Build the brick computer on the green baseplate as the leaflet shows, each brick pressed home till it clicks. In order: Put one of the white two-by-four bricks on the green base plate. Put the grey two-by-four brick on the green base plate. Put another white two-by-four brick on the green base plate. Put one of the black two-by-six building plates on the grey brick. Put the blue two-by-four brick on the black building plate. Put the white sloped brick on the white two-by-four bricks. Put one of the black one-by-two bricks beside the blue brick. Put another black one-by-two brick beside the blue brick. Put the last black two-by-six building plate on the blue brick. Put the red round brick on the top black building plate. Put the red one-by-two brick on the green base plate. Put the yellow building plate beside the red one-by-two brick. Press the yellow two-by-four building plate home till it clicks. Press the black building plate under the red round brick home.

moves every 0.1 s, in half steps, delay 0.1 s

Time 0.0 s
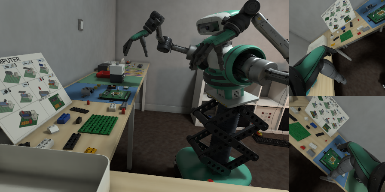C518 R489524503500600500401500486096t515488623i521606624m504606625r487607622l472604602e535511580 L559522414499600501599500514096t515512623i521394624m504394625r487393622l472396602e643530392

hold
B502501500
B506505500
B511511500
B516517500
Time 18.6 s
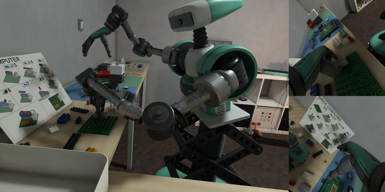C518 R444524472500600500401500486096t515488623i521606624m504606625r487607622l472604602e495517545 L453588437502600501496501400013t515472624i515433625m506455563r490457556l478458551e515560369

hold
Lt503472489i504528489
Lt501490498i501510498
Lt500501500i501500500
Li501499500
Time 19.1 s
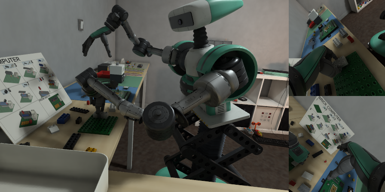C518 R444524472500600500401500486096t515488623i521606624m504606625r487607622l472604602e495517545 L453588437502600501496501400015t514473624i515432625m506455563r490457556l478458551e515560369

R500500500 Lt501501500i501498500
Lt500502500i500498500
Lt501507500i500495500m500501502r500501501l500501501
Lt501509500i500493500m500501505r500501502
Lt501509500i500496500m500500506r500502506l501502505
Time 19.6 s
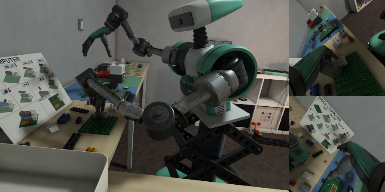C518 R444524472500600500401500486096t515488623i521606624m504606625r487607622l472604602e495517545 L453589437502600501496501400019t514476624i515428625m506455563r490457556l478458551e515560369

Li500499500m500500506r500501504l501501503
L500496500500498500500t500500501i500502500m500500506r500503504l501501506
L503476502500492500500t500498501m500501505r500501505
L507458508500484500500l500501504
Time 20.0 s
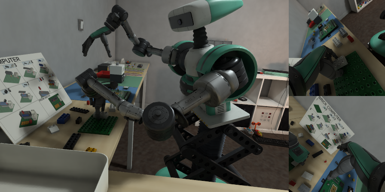C518 R444524472500600500401500486096t515488623i521606624m504606625r487607622l472604602e495517545 L453589437503600501497501400029t515484624i515425625m506456571r490459561l478460555e515560369

L514460520500474500500r500499503l500500502
L521472528500466500500t500499500l500500501
L525482533498462499500
L524488534498462499500
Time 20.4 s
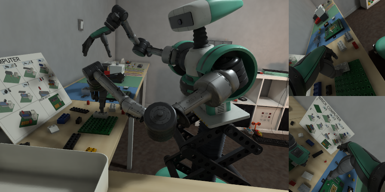C518 R444524472500600500401500486096t515488623i521606624m504606625r487607622l472604602e495517545 L456582441502600501515501401026t515482625i515426625m506456574r490460565l478461559e516559367

L522494533500462500500
L522496531500464500500
L522498531500464500500
L522498531500462500500
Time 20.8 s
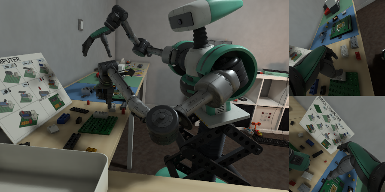C518 R444524472500600500401500486096t515488623i521606624m504606625r487607622l472604602e495517545 L461580448502600501541500409025t515481625i515426625m506456574r490460566l478461559e518561366

L522498531500462500500
L520498530500462500500e496502511
L520500530500462500500
L520498530500462500500
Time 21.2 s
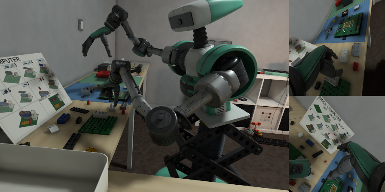C518 R444524472500600500401500486096t515488623i521606624m504606625r487607622l472604602e495517545 L465580455501600501565500424025t515481625i515426625m506456574r490460566l478461559e518563368

L520500530500462500500
L520500530498462499500
L522498531498462499500
L522498531500464500500
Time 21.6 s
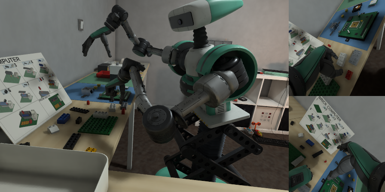C518 R444524472500600500401500486096t515488623i521606624m504606625r487607622l472604602e495517545 L469580462501600501583500445025t515481625i515426625m506456574r490460566l478461559e516564374

L522500533499464502500
L524500534498462499500e480490548
L527500538498462499500e475476548
L525504537500464500500e475472548
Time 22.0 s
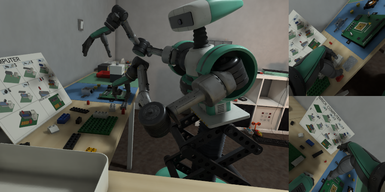C518 R444524472500600500401500486096t515488623i521606624m504606625r487607622l472604602e495517545 L473580469500600501595500470025t515481625i515426625m506456574r490460566l478461559e513564384

L522512533500470500500e482476540
L518520524500476500500e492490535
L511514513500486500500
L504506505
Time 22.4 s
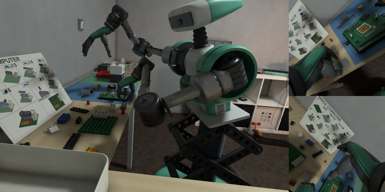C518 R444524472500600500401500486096t515488623i521606624m504606625r487607622l472604602e495517545 L478582476500600500600500492025t515481625i515426625m506456574r490460566l478461559e509560393

hold
hold
L494502494
L491506488498498499500
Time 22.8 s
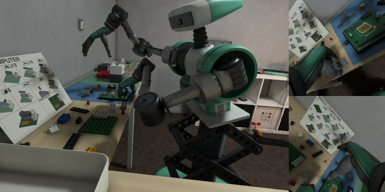C518 R444524472500600500401500486096t515488623i521606624m504606625r487607622l472604602e495517545 L478583476500600500600500494025t515481625i515426625m506456574r490460566l478461559e509560394

L493516489
L496524495
L498528499
L498524499
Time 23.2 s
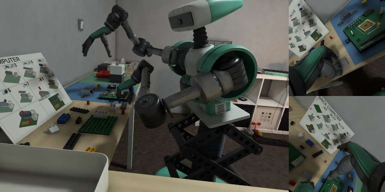C518 R444524472500600500401500486096t515488623i521606624m504606625r487607622l472604602e495517545 L477586474500600500600500495025t515481625i515426625m506456574r490460566l478461559e510561392

L501514498
hold
L502500501
hold
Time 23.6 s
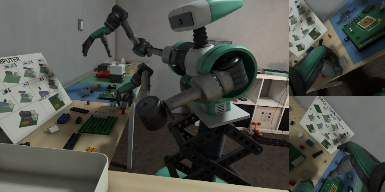C518 R444524472500600500401500486096t515488623i521606624m504606625r487607622l472604602e495517545 L477590474500600500600500495025t515481625i515426625m506456574r490460566l478461559e511563391

L500500500
hold
Lt500495500i500503501
hold
Lt500495500i500504500
Lt500495500i500506500
Lt500495500i500506500
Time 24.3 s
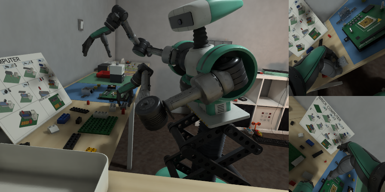C518 R444524472500600500401500486096t515488623i521606624m504606625r487607622l472604602e495517545 L477590474500600500600500495019t515477625i516428626m506456574r490460566l478461559e511563391

Lt500495500i500506500
Lt500492498i500508498
Lt502477492i503522492m500500498r500500498l501500498
Lt504465485i506534484m500500497r500500497
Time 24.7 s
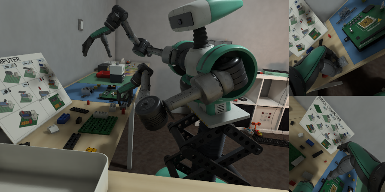C518 R444524472500600500401500486096t515488623i521606624m504606625r487607622l472604602e495517545 L477590474500600500600500495015t515474625i515432626m506456574r490460566l478461559e511563391

Lt504462483i507536482m500500497l501500497
L499484497t504462483i507537482m500500497r500500497
L496460491m500500497r500500497l500500498e489478496
L485446471m500500497l500500498e479454472
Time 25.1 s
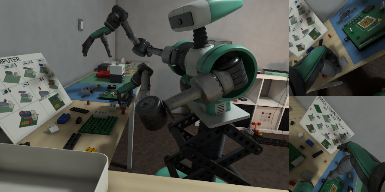C518 R444524472500600500401500486096t515488623i521606624m504606625r487607622l472604602e495517545 L476589474500600500600500495013t516473624i515433625m507456570r490460562l479461557e511562391

L467450440500502500500m500500497r500500497l500500498e485450441
L453466416e496450415
L448482406500502500500m500500497r500499497l500499498e508462408
L447492403e523480412
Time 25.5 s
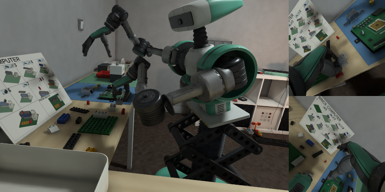C518 R444524472500600500401500486096t515488623i521606624m504606625r487607622l472604602e495517545 L470579463500600500600500495013t516473624i515433625m507456567r490460559l479460554e508553380

L445498402m500500497l500499498e532492419
L445500402500502500500e538502429
L447500403t503462483m500499498r499499499l500499498
L448504406
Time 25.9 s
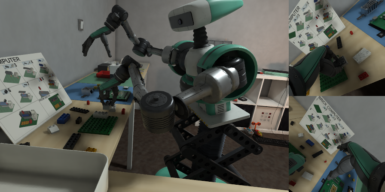C518 R444524472500600500401500486096t515488623i521606624m504606625r487607622l472604602e495517545 L459578441500600500600500493013t516473624i515433625m507456564r490459557l478459552e514550363

L448510409499500502500
L462524430r500498499
L480538466
L495536493
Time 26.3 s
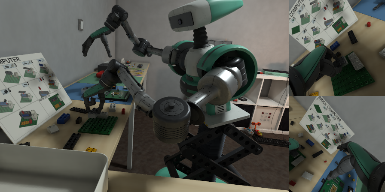C518 R444524472500600500401500486096t515488623i521606624m504606625r487607622l472604602e495517545 L449581422500600500600500493013t515473624i515433625m507455563r490458556l478458551e522550353

hold
hold
hold
hold
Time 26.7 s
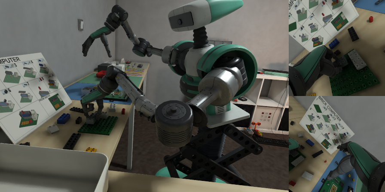C518 R444524472500600500401500486096t515488623i521606624m504606625r487607622l472604602e495517545 L449585421500600500600500493013t515473624i515433625m507455562r490457556l478458551e523552352

L500500500
L501500498
L499496490503500499500
L498492483
L496496482
L498502487
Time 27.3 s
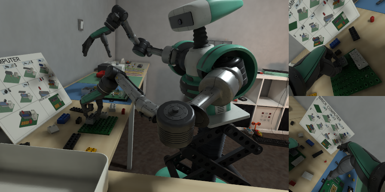C518 R444524472500600500401500486096t515488623i521606624m504606625r487607622l472604602e495517545 L449585419500600501600500493013t515473624i515433625m507455562r490457556l478458551e524552351

L499504493501498498500
hold
L500500500500500500500
hold
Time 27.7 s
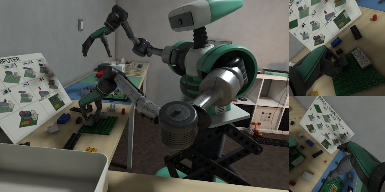C518 R444524472500600500401500486096t515488623i521606624m504606625r487607622l472604602e495517545 L448585418500600501600500494013t515473624i515433625m507455562r490457556l478458551e525552350

hold
L500502500
L502504501
L502506501
L500506500
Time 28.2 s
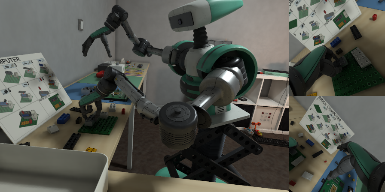C518 R444524472500600500401500486096t515488623i521606624m504606625r487607622l472604602e495517545 L448586418500600501600500493013t515473624i515433625m507455562r490457556l478458551e525552350

L501506498
L500504500
L500502500
hold
hold
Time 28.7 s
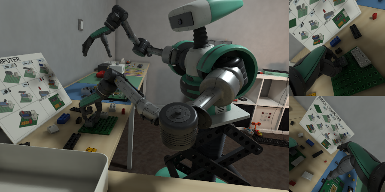C518 R444524472500600500401500486096t515488623i521606624m504606625r487607622l472604602e495517545 L448587418500600501600500493013t515473624i515433625m507455562r490457556l478458551e525553350

L500512500
L500524500
L500532500
L500540500
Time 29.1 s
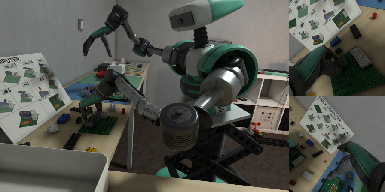C518 R444524472500600500401500486096t515488623i521606624m504606625r487607622l472604602e495517545 L448588418499600501600501493013t515473624i515434625m507455562r490457556l478458551e526553350

L500538500
L501530498
L501518498e500498496
L501504498
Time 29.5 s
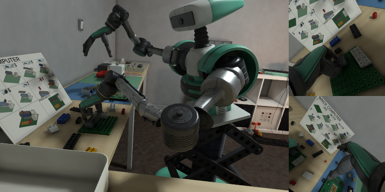C518 R444524472500600500401500486096t515488623i521606624m504606625r487607622l472604602e495517545 L448589418499600502600501493013t514473624i515434625m507455562r490457556l478458551e526554350

L500502500
hold
hold
hold
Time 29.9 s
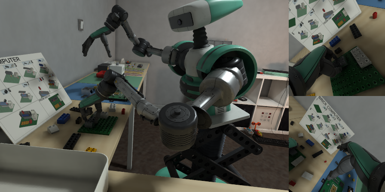C518 R444524472500600500401500486096t515488623i521606624m504606625r487607622l472604602e495517545 L448588418500600501600500494014t515473624i515434625m507455562r490457556l478458551e525552350

Lt503470489i505528489
L503504499t501489498i502510498
Lt500501500i500499500
Li499499500
Lt500502500i500499500
Lt500502500i500499500
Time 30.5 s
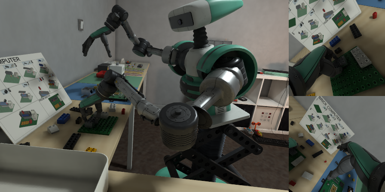C518 R444524472500600500401500486096t515488623i521606624m504606625r487607622l472604602e495517545 L448588418500600501600500493017t515475624i515431625m507455562r490457556l478458551e525552350

Lt500507500i500495500m500500502r500501501l500501501
Lt500509500i500492500m500501506r500501502l501503503
Li500492500m500502507r500502506l500501504
Lt500502500i500493500m500501507r500501504l500501503
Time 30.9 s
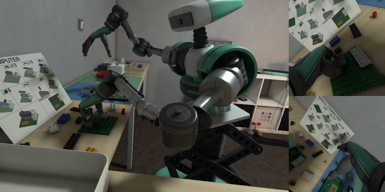C518 R444524472500600500401500486096t515488623i521606624m504606625r487607622l472604602e495517545 L448589418500600501600500493024t515481624i515427625m507456565r490458557l478460552e526553350

L501496503t500499500i500499500m500500506r500501507l501500506
L502474508t500498500i500503500r500501505
L506452522500498500500t500498500r500501503
L518454554500494500500r500500502
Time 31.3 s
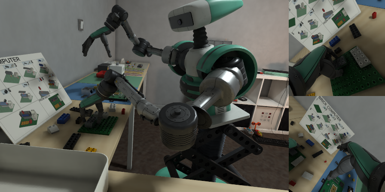C518 R444524472500600500401500486096t515488623i521606624m504606625r487607622l472604602e495517545 L448587418500600501600500493028t515482624i515422625m507457573r490459564l479461558e525552350

L529468586500492500500r500500501l500500501
L537484601497490501500
L538492607497490501500e453502579
L538498607500490500500e456500585
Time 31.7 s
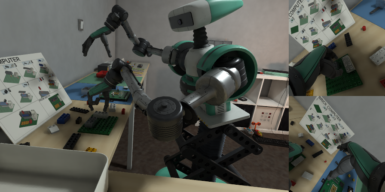C518 R444524472500600500401500486096t515488623i521606624m504606625r487607622l472604602e495517545 L453580434500600501600500499026t515481624i515425625m507457574r490460566l479461560e517552360

L536498606500488500500e462502591
L536500603500490500500e467502594
L532502597500492500500
L524514571500494500500
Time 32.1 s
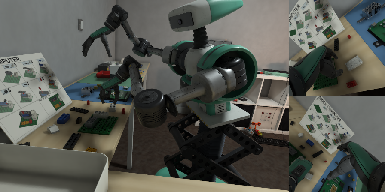C518 R444524472500600500401500486096t515488623i521606624m504606625r487607622l472604602e495517545 L460579457500600500600500507026t515481624i515425625m507457574r490460566l479461560e508552379

L515522543500496500500
L508516518
hold
hold
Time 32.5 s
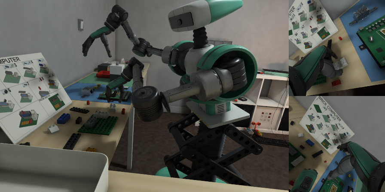C518 R444524472500600500401500486096t515488623i521606624m504606625r487607622l472604602e495517545 L464583468500600500599500510026t515481624i515425625m507457574r490460566l479461560e506554390

hold
L495502493
L491506488500498500500
L491514488
